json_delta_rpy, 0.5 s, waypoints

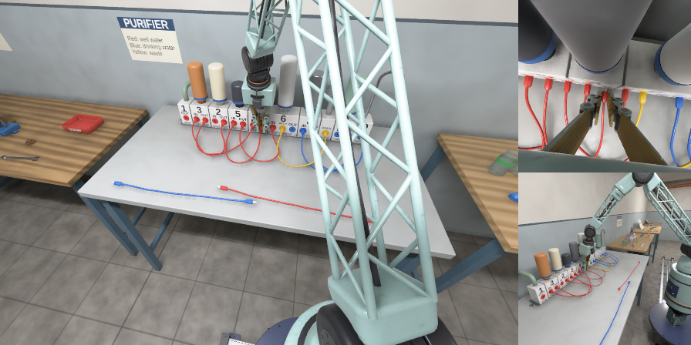R 866 -194 64, 20 -14 -97, -57 -82 0, 15. Base. Head -24 45. Camera 55 177 651, 65 -29 -70, -41 -91 0

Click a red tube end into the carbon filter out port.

{"arm": {"position": {"x": 17.6, "y": -12.0, "z": 0.0}, "rotation": {"roll": -1.0, "pitch": -1.9, "yaw": 0.2}, "grip": 0.00}}
